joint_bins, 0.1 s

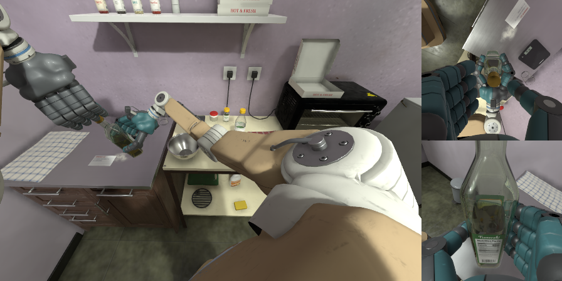R joints 49 21 50 74 -81 3, 727 -125 170, 24 80 -55, 97 -15 21, 55, tips 0 -46 179, 43 34 183, 14 34 183, -14 34 183, -43 34 183. L joints 85 0 48 28 -110 -156, 686 -62 379, 15 -26 -95, 97 -14 19, 58, tips 0 44 181, 43 -40 183, 14 -40 183, -14 -40 183, -43 -40 183. Torso joints 682. Camera 85 -61 641, 53 -51 -68, -69 -72 1

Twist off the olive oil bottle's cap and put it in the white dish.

128 128 128 128 128 128 65 128 128 128 128 128 128 128 128 128 128 128 128 128 128 128 126 126 127 126 131 127 80 128 127 128 128 129 128 128 129 128 128 129 128 128 129 128 128
